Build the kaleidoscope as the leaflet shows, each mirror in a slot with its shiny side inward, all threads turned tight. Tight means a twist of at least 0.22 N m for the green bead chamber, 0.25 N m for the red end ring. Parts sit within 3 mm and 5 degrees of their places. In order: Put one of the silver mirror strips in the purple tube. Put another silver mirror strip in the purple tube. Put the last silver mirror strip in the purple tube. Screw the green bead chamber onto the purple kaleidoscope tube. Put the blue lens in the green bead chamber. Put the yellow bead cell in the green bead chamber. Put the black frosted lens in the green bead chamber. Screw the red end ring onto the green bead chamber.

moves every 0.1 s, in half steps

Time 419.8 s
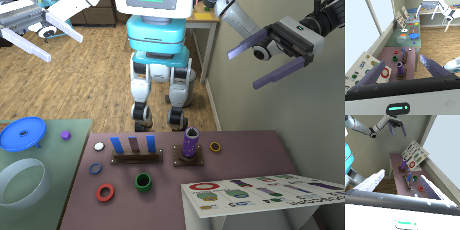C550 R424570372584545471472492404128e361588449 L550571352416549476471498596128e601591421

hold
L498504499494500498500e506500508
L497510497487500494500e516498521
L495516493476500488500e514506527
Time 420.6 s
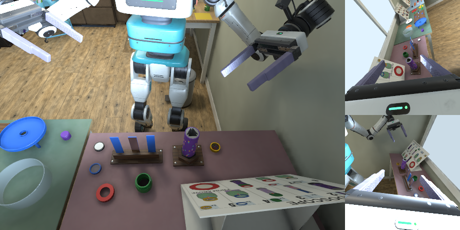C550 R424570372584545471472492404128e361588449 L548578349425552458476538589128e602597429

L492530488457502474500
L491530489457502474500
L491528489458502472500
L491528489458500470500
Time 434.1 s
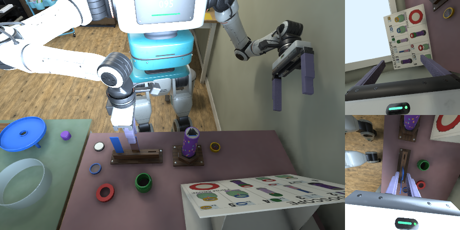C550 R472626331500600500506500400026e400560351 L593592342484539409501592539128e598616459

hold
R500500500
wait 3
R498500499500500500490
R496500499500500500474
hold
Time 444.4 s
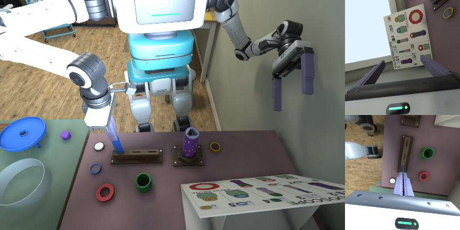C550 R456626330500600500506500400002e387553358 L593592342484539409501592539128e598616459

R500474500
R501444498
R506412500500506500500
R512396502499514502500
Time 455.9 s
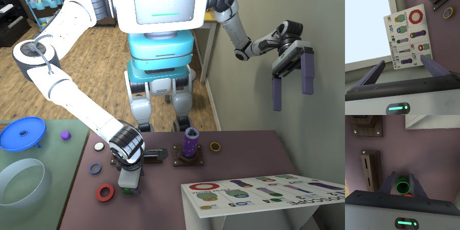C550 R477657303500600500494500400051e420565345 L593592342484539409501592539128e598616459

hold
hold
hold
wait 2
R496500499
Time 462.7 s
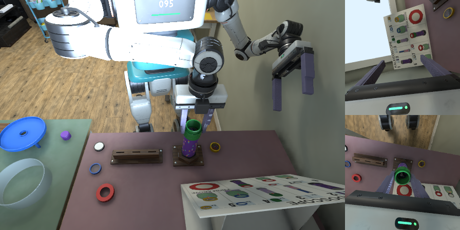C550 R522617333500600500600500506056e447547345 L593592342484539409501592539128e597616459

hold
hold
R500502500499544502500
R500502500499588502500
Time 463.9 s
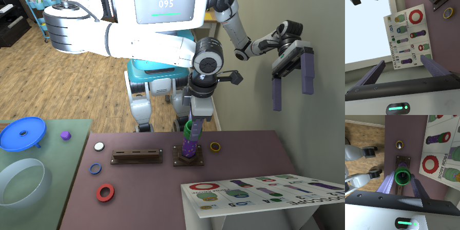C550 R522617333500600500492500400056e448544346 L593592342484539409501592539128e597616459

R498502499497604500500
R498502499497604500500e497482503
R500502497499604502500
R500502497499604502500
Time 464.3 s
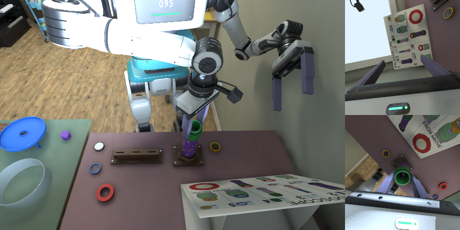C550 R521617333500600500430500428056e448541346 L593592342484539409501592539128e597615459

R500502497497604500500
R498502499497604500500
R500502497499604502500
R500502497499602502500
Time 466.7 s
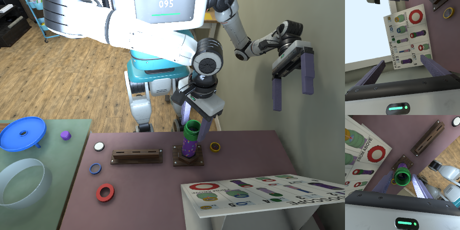C550 R521618333500600500433500574069e449537347 L593592342484539409501592539128e598616459

R500500500500400500500
R500500500500400500500
R502500501500400500500
R500500500500400500500
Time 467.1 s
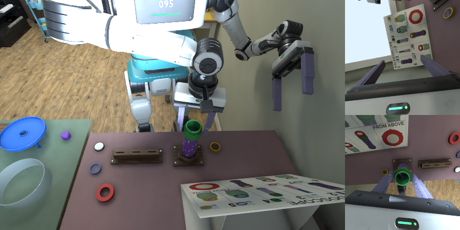C550 R522618333500600500400500507069e449540347 L593592342484539409501592539128e598616459

R500500500500400500500
R500500500500400500500
R500500500500400500500
R500500500501400498500
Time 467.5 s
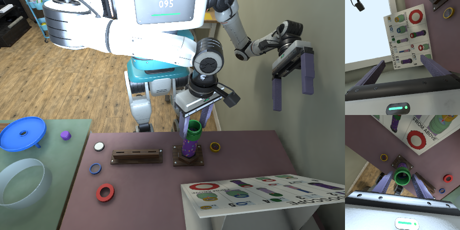C550 R522618333500600500418500443069e448542346 L593592342484539409501592539128e598616459

R500500500501400498500
R500500500500400500500e500500500
R499502502500400500500
R500500500500400500500
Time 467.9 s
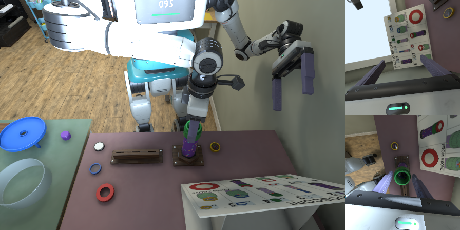C550 R521618333500600500489500401069e448543346 L593592342484539409501592539128e597616459

R500500500500402500500
R502500501500402500500
R500500500500400500500
R500500500500400500500
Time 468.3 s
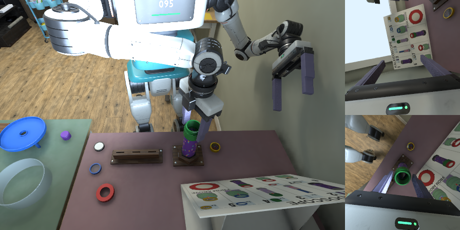C550 R521618333500600500561500421069e447545345 L593592342484539409501592539128e597616459

R500500500500400500500
R500500500500400500500
R500500500500400500500
R500500500500400500500
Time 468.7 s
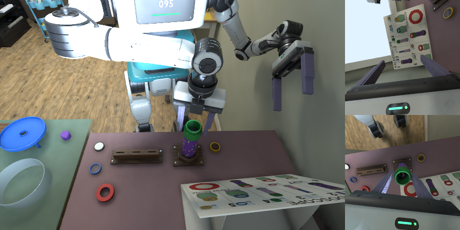C550 R521618333500600500599500485069e447547345 L593592342484539409501592539128e597616459

R500500500500406500500
R500500500500442500500
hold
R500502500499498502500
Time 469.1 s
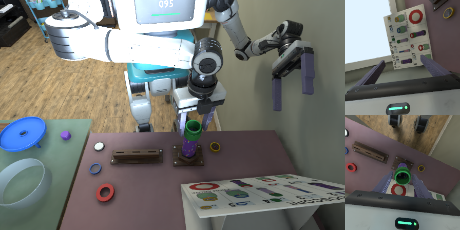C550 R522618333500600500596500529069e447548345 L593592342484539409501592539128e597616459

R500502500499500502481
hold
hold
hold
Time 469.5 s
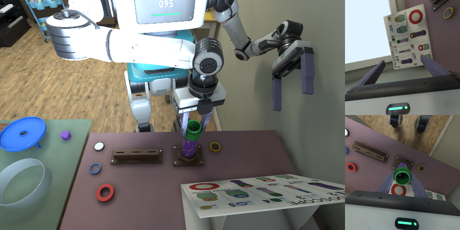C550 R522618333500600500596500529057e448548345 L593592342484539409501592539128e597616459

R500500500500508500500
R500500500500544500500
R500500500500580500491
R500500500500598500500e499488502
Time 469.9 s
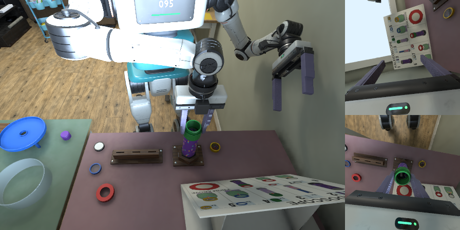C550 R522618333500600500600500498056e448548345 L593592342484539409501592539128e597616459

R500500500500600500500
R500500500500600500500
R500500500500602500500
R500500500498602499500
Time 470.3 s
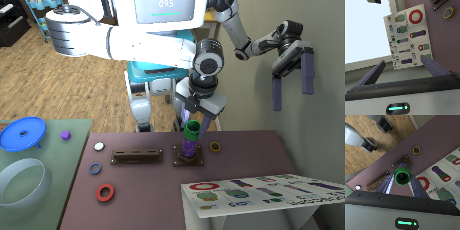C550 R522618333499600500570501429056e448546345 L593592342484539409501592539128e597615459

R500500500498602499500
R500500500500602500500
R500500500500600500500
R500500500498600499500
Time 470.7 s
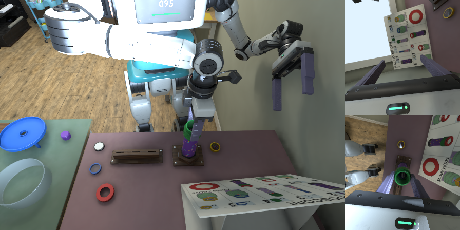C550 R522618333500600501501501400056e448545346 L593592342484539409501592539128e597615459

R500500500498602499500e499486502
R500500500500602500500
R500500500499600502500
R500500500499600502500
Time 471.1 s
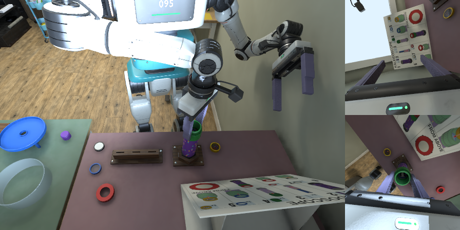C550 R522618333500600501438501422056e448542346 L593592342484539409501592539128e597616459

R498500499500602500500
R498500499500602500500
R500500500499600502500
R500500500499600502500
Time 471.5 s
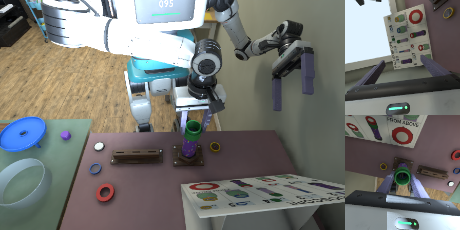C550 R522618333501600500400501497056e448541346 L593592342484539409501592539128e597615459

R498500499499602502500e506482505
R498500499500602500500
R498500499502600501500
R500500500500600503500
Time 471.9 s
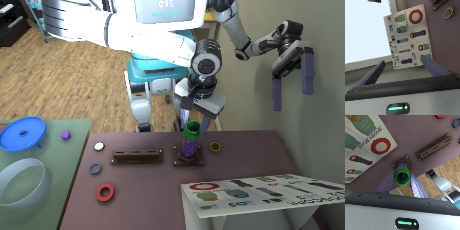C550 R522618333501600500420501560056e448538347 L593592342484539409501592539128e598616459

R500500500500594503500
R499500502500560500500
hold
hold
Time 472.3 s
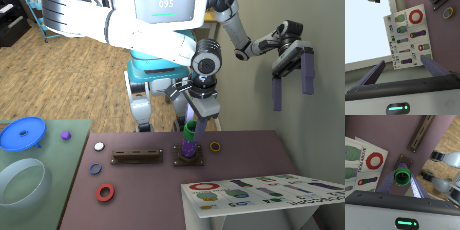C550 R522618333501600499463501593056e449536348 L593592342484539409501592539128e597616459

R500500500502500501500
hold
hold
hold
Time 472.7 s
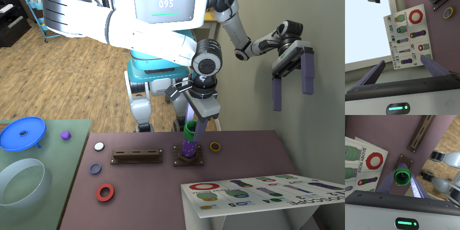C550 R522618333500600500463500593056e449536348 L593592342484539409501592539128e597616459

hold
hold
R499500502
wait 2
R499500502502500501513
hold
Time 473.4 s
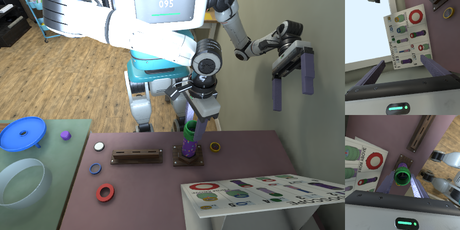C550 R522618333501600500463501593056e449536348 L593592342484539409501592539128e597616459

hold
hold
R500500500500494500500
R500500500500458500500
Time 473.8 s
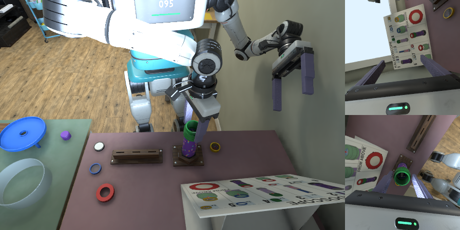C550 R521618333500600500461500592069e449536348 L593592342484539409501592539128e597616459

R500500500500418500500
R500500500500402500500
R500500500500400500500
R498500499500398500500
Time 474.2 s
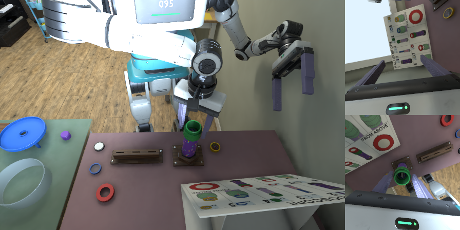C550 R521618333500600500412500547069e448539347 L593592342484539409501592539128e597616459

R500500500500398500500
R500500500500400500500
R500500500500400500500
R501500498500398500500
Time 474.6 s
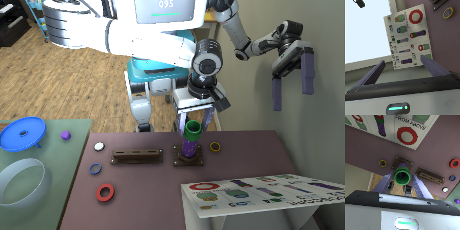C550 R521618333500600500407500463069e448542346 L593592342484539409501592539128e597616459

R500500500500398500500
R500500500500400500500
R500500500500400500500e500500500
R500500500500398500500
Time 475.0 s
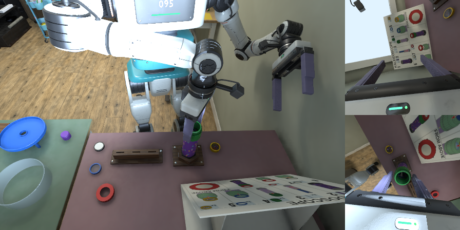C550 R521618333500600500460500408069e448543346 L593592342484539409501592539128e597616459

R500500500500398500500
R500500500501400498500
R500500500500400500500
R500500500500398500500
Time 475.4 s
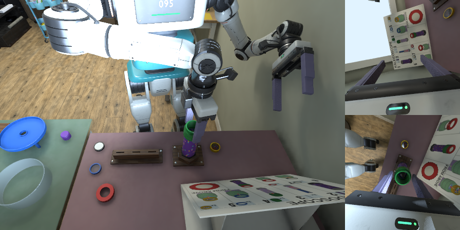C550 R521618333500600500526500403069e447545345 L593592342484539409501592539128e597616459

R502500501500398500500
R500500500500400500500
R500500500500400500500
R500500500500398500500
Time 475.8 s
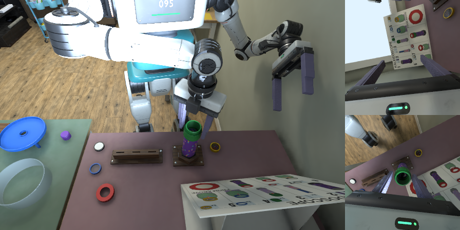C550 R521618333500600500591500458069e447547345 L593592342484539409501592539128e597616459

R500500500500398500500
R500500500500400500500
R500500500500406500500
R500500500499442502500
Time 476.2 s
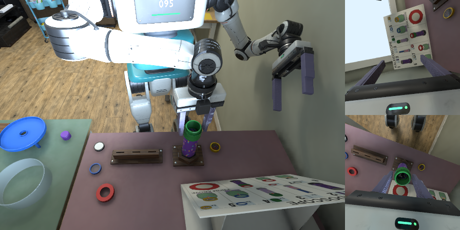C550 R521618333500600500596500527069e447548345 L593592342484539409501592539128e597616459

R500500500499480502500
R500500500
R500500500500500500482
hold
hold
